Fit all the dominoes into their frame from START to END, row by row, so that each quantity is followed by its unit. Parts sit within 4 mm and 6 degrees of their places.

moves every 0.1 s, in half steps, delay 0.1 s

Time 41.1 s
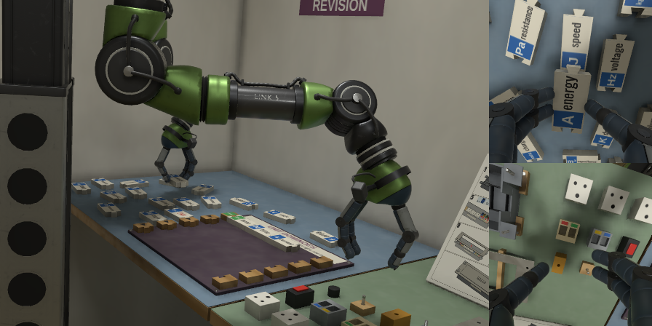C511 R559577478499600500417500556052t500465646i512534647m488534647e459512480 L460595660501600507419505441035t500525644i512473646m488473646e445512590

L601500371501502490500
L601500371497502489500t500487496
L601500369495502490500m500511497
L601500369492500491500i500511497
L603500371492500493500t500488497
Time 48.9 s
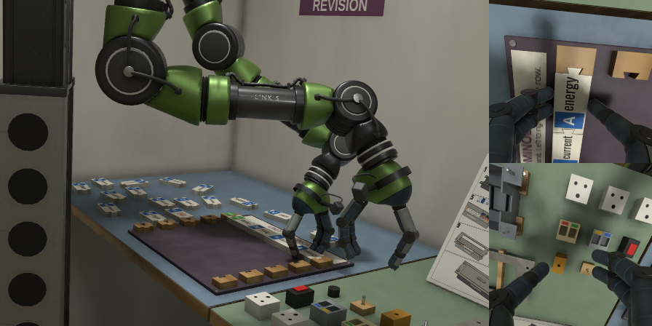C511 R559577478499600500417499556052t500465646i512534647m488534647e459512480 L542606560500600500418500443040t500529645i512472647m488472647e486502581

Lm500499500
hold
L498488499t500501501i500499500
L498468499
L487448513t500506501i500494500m500495500
L467436536i500495500
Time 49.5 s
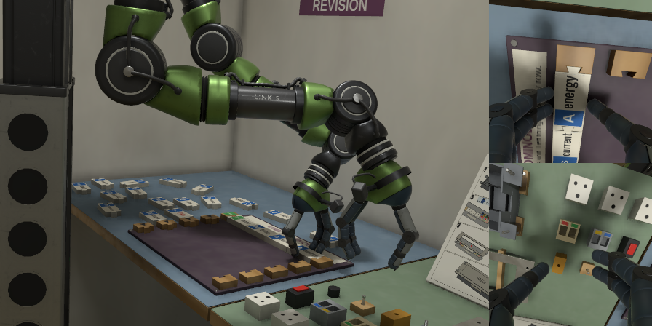C511 R559577478499600500417499556052t500465646i512534647m488534647e459512480 L542605560500600500418500443042t500530645i512471647m488471647e485503582

L440444569499500497500
L415462601500498494500
L395482622501498490500
L385494633502498486500
L383498634504500487500
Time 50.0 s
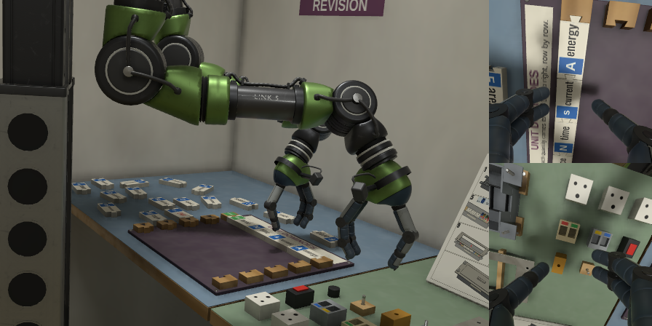C511 R559577478499600500417499556052t500465646i512534647m488534647e459512480 L531595574503600499419502442051t500535646i512467647m488467647e461511588

L383500634506500487500
L385500633509500492500
L385500633509500497500
L385500633510498501500
L385500635511498504500
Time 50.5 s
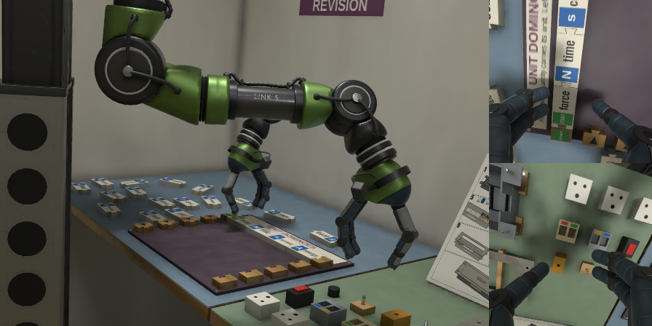C511 R559577478499600500417499556052t500465646i512534647m488534647e459512480 L507594603511599502419510442051t500535646i512467647m488467647e437512586

L385500635511498506500
L383500634511500506500
L385500635508500509500
L385500635502500513500
L397506622495500515500
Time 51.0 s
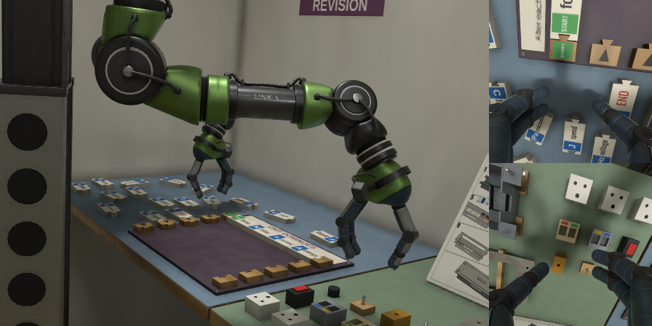C511 R559577478499600500417500556052t500465646i512534647m488534647e459512480 L483595632509599507419512442051t500535646i512467647m488467647e435511579

L415520601489500515500
L442524569487500513500
L467518538
hold
hold
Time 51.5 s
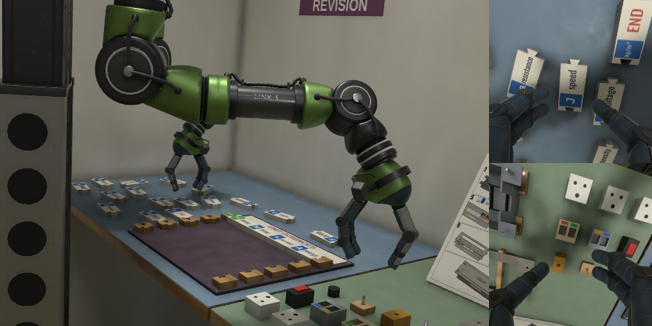C511 R559577478499600500417500556052t500465646i512534647m488534647e459512480 L467598651501600500419501441051t500535646i512467647m488467647e444512589

hold
hold
L498524499t500499500
L498548499t500495499i500503500m500503500
L498556499t500496500
